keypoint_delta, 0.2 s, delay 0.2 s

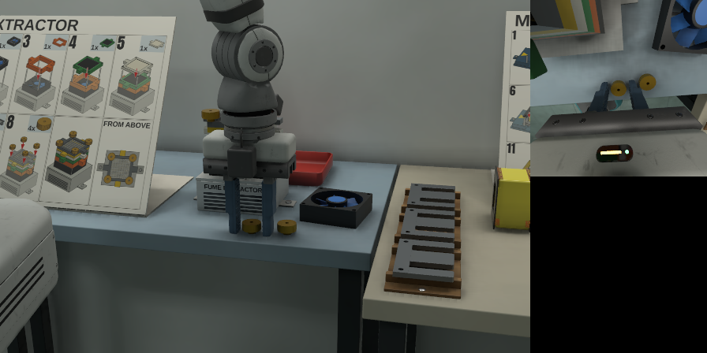R -23 329 849, 0 100 0, 97 0 -26, 34. Base. Camera 1141, 0 30 96, 100 1 0

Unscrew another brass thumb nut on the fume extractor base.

R500489500496499501505499499 B500500500
